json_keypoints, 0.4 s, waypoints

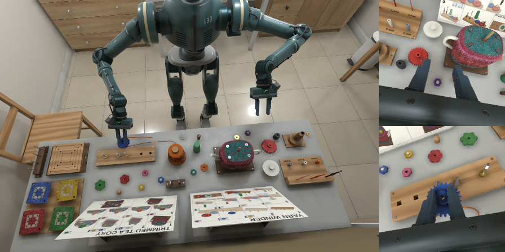R 519 -414 113, 71 -10 -70, -13 -99 0, 20. L 485 294 231, 71 1 -71, 1 -100 -1, 40. Base. Camera 927 -77 1052, -44 2 -90, 8 100 -2
{"right": {"points": [434.0, -401.8, 196.2, 522.0, -393.8, 112.6, 516.8, -433.2, 112.8]}, "left": {"points": [399.9, 292.6, 315.6, 485.0, 263.7, 230.7, 484.6, 323.5, 231.0]}, "base": [0.0, 0.0, 0.000]}

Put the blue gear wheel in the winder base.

{"right": {"points": [435.8, -432.3, 188.2, 522.3, -437.9, 104.7, 518.8, -457.6, 104.7]}, "left": {"points": [399.8, 292.8, 315.3, 484.6, 263.5, 230.1, 484.4, 323.9, 230.6]}, "base": [-0.3, 0.4, 0.000]}
